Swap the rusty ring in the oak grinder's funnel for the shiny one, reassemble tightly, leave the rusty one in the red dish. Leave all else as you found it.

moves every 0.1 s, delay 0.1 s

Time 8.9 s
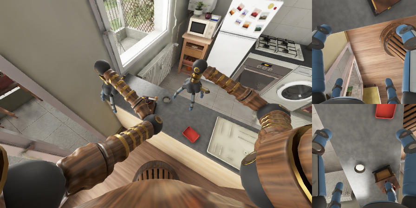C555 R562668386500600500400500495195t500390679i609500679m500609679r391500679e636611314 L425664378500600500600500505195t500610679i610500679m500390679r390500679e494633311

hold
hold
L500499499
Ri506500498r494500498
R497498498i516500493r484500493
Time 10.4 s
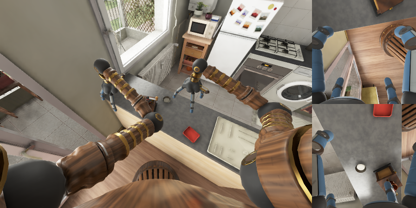C555 R562667387500600500400500504187t500396679i646500657m500603679r354500657e637610315 L425663381500600500600500509187t500604679i603500679m500397679r397500679e495630313

R488496504500518500500t500508500m500489500e490501511 L484503540500489500500t500492500i489500500m500511500r511500500e502446539
R484500505500518500500t500506500m500489500 L481506546500488500500t500495500i489500500m500511500r511500500e493445540
R483501506500518500500t500505500m500489500 L480506548501488501500t500495500i489500500m500511500r511500500e481460535
R482501506500518500500t500506500m500489500 L480506548501488501500t500494500i489500500m500511500r511500500e470477529
R483502505500518500500t500507500m500489500 L481507546501488501500t500492500i489500500m500511500r511500500e464485526
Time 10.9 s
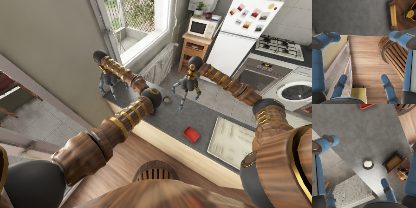C555 R554666390500600500409500541154t500410679i646500657m500584679r354500657e631610321 L415665406500600498595500532155t500590679i584500679m500416679r416500679e489603335

R483502505500518500500t500508500m500489500e489494514 L481506547502488501500t500492500i489500500m500511500r511500500e460485525
R484502506501518500500t500508500m500489500e491489516 L481506546502488500500t500491500i488500500m500512500r512500500
R484502506501517500500t500508500m500489500e487497514 L483506542502489500500t500491500i488500500m500512500r512500500
R483503506500517500500t500508500m500488500 L485505535502491500500t500491500i488500500m500512500r512500500e459494514
R483502506500518500500t500508500m500488500 L490503524502493500500t500491500i488500500m500512500r512500500e467497510
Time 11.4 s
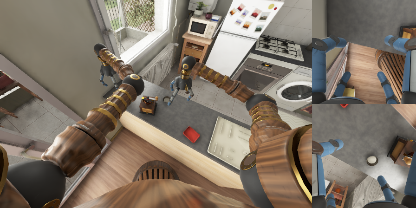C555 R546668394500600500428500570125t500423679i646500657m500567679r354500657e625609327 L406668431500600498586501552123t500576679i566500679m500434679r434500679e467595346

R483502505500518500500t500508500m500488500 L493503513502496500500t500491500i488500500m500512500r512500500
R484502506500518500500t500509500m500487500 L497501505t500489500i488500500m500512500r512500500
R484502506501518500500t500511500m500487500 Lt500488500i487500500m500513500r512500500
R484502505501517500500t500512500m500487500 Lt500488500i487500500m500513500r513500500
R484502506500517500500t500512500m500487500 Lt500487500i487500500m500513500r513500500
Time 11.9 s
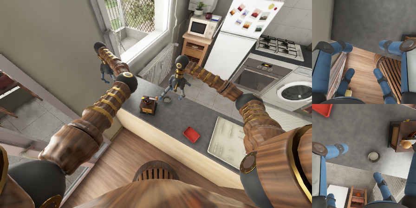C555 R538670398500600500454500589094t500436679i646500657m500550679r354500657e618613330 L405669435500600500584500555091t500561679i550500679m500450679r450500679e463595348

R483502506500518500500t500513500m500487500 Lt500487500i487500500m500513500r513500500
R483502506501518500500t500513499m500487499e482503509 Lt500487500i487500500m500513500r513500500
R483503506501518500500t500513499m500486499e483502509 Lt500487500i487500500m500513500r513500500
R483502506501518500500t500513500m500494500 Lt500487499i494500499m500506499r506500499
R484502506500518500500t500511500m500495500 Lt500487499i494500499m500506499r506500499
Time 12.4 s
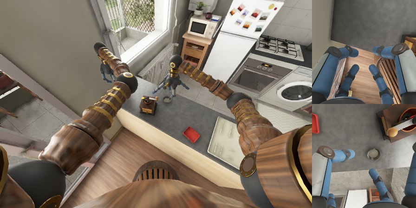C555 R529672402500600500487500599054t500457679i646500657m500531679r354500657e609616334 L405670435500600500584500555051t500540679i531500680m500469680r469500680e463595347

R484502506500518500500t500511500m500497500 Lt500496500i497500499m500503499r503500499
R484502506501517500500t500506500m500498499 Lt500493497i484500494m500516494r516500494
R484502506501517500500t500508496i497500502m500485493r503500502 Lt500499500i499500500m500501500r501500500
R484502506500518500500t500502500i499500500m500499500r501500500 Lt500497500
R483502506501518500500t500503501i501500499r499500499e481500508 L499499498500499500500t500499502r494500503
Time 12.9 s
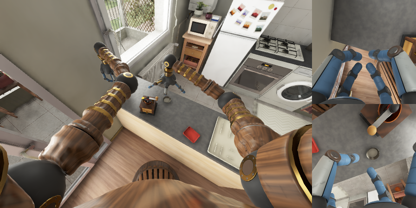C555 R520673406500600499522501598030t500471677i644500659m500521676r356500659e599619337 L405669435500600500584500554032t500530678i522500677m500478677r478500677e463595347

R483502506501518500500t500500502e482499507 Lt500498501i501500501m500499501r499500501
R484502506501518500500t500502499i501500500m500497499r499500500e481500507 Lt500488494i482500491m500518491r518500491
R485502505500518500500t500513493i495500505m500479489r505500505 Lt500498500i501500500m500499500r499500500
R485503505500517500500t500501500i499500500m500501500r501500500 Li505500502m500495502
R485502505501515500500t500503500i499500501m500497499r501500501
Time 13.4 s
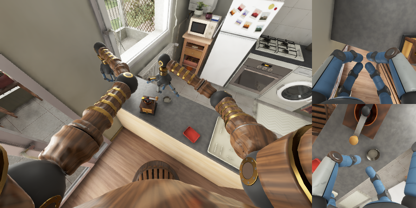C555 R512675410500600499554501584016t500479675i644500659m500515673r356500659e589619340 L405669435500600500583500555023t500523677i520500676m500480676r480500676e464595347

R488501504501512500500t500494504i503500497m500512506r497500497 Lr496500502
R494500501501507500500
hold
hold
hold
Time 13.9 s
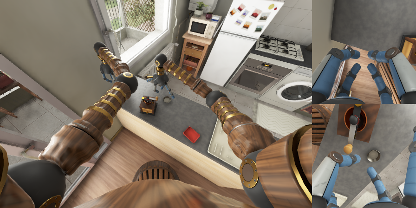C555 R508676412500600500566500575032t500474679i644500660m500525679r356500660e584620341 L405669435500600500583500555033t500526679i527500679m500473679r473500679e464595347

R500499499
hold
L499499497
hold
hold
hold
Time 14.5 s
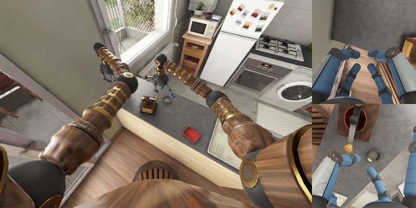C555 R507676412500600500566500575032t500474679i644500660m500526679r356500660e584620341 L404669434500600500583500555033t500526679i527500679m500473679r473500679e464595347

R498508500
R495518501500501500500
R495524500
R498524497e495505498
R500517488
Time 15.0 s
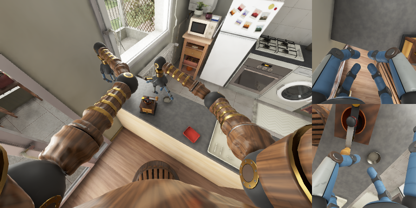C555 R506682412500600500567500574032t500474679i644500660m500526679r356500660e582623341 L404669434500600500583500555033t500526679i527500679m500473679r473500679e464595347

R501508480
R499502475
R496500474
R493499475
R489500476e499506496
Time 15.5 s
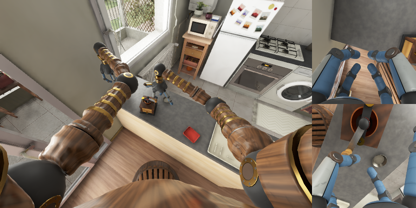C555 R505687403500600501567500574032t500474679i644500660m500526679r356500660e585629335 L404669434500600500583500555033t500526679i527500679m500473679r473500679e464595347

R486500478e496503499
R484499480
R482499482
R480499484
R480499488
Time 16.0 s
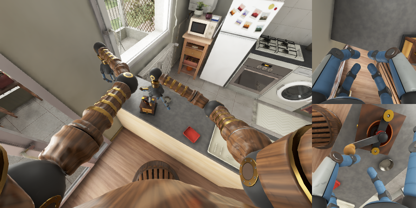C555 R498688392500600500567500574032t500474679i644500660m500526679r356500660e583632333 L404669434500600500583500555033t500526679i527500679m500473679r473500679e464595347

R481499491
R483500493
R486498496
R495492498e497493506
R504485500
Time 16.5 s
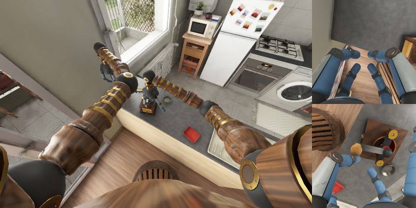C555 R488687387500600500567500574032t500474679i644500660m500526679r356500660e577632335 L405669434500600500583500555033t500526679i527500679m500473679r473500679e464595347

R507477504
R506474508e504480514
R506483518e505472519
R507495528e500476516
R507501526e496486510
